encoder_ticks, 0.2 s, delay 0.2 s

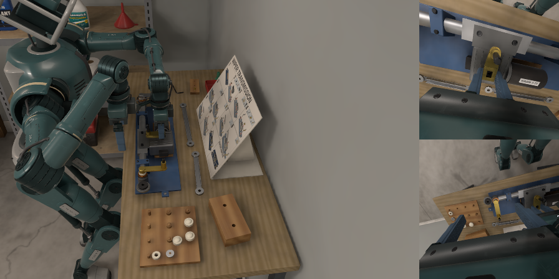R joints 126 78 -87 126 -59 115 -125, 282 -320 262, 0 0 -100, 0 100 0, 110. L joints 95 -5 -93 81 96 -88 88, 392 -117 93, -1 0 -100, -2 100 0, 27. Torso joints 370. Base. Camera 395 -1144 928, 13 75 -65, 99 -14 4
3483,2941,1054,3487,1372,3360,628,110,3132,1987,991,2975,3141,1050,3044,27,370,0,0,2048

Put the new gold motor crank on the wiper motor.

3483,2941,1054,3487,1372,3360,628,110,3129,1985,989,2972,3138,1053,3043,42,370,0,0,2048
